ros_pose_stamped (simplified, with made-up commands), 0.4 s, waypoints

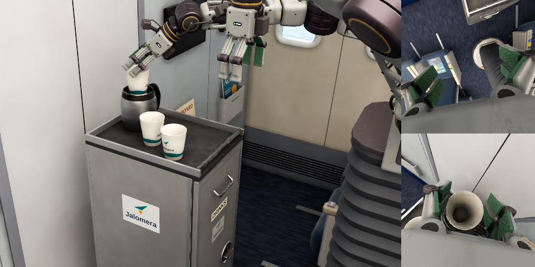R 880 64 1219, 68 28 -68, 38 -92 0, 73. L 435 263 1347, 0 0 -100, 0 -100 0, 112. Camera 49 1181 1710, 41 -78 -47, -88 -48 3
right_pose: {position: {x: 0.8799, y: 0.0636, z: 1.2188}, orientation: {x: -0.900, y: -0.178, z: -0.391, w: 0.077}}
right_gripper: {position: 0.0731}
left_pose: {position: {x: 0.4345, y: 0.2633, z: 1.3472}, orientation: {x: 1.000, y: 0.001, z: -0.001, w: 0.001}}
left_gripper: {position: 0.1120}

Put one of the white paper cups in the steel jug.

right_pose: {position: {x: 0.8805, y: 0.0634, z: 1.1674}, orientation: {x: -0.899, y: -0.179, z: -0.391, w: 0.077}}
right_gripper: {position: 0.0729}
left_pose: {position: {x: 0.4348, y: 0.2632, z: 1.3471}, orientation: {x: 1.000, y: 0.000, z: 0.000, w: 0.000}}
